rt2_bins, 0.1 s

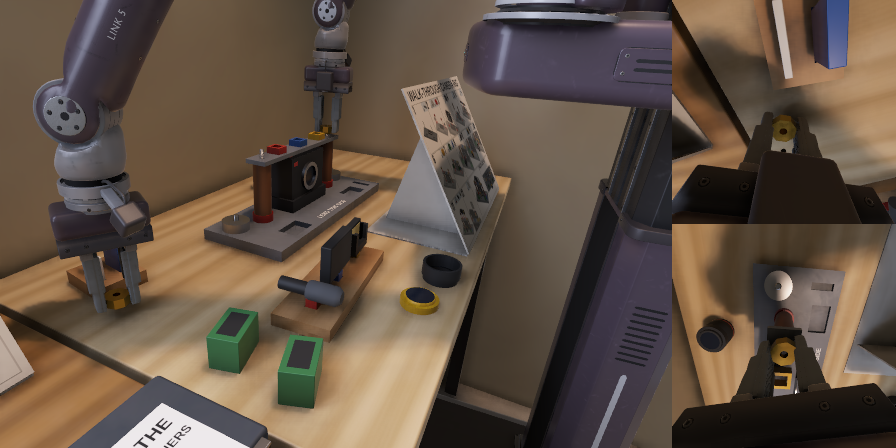R 441 -133 159, 0 0 -100, -98 -18 0, 27. L 489 411 30, 0 0 -100, -55 -83 0, 27. Base. Camera 86 725 331, 32 -86 -40, -93 -37 5

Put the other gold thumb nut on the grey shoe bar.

0 128 128 128 128 128 128 255 127 114 139 128 128 156 254 128 128 128
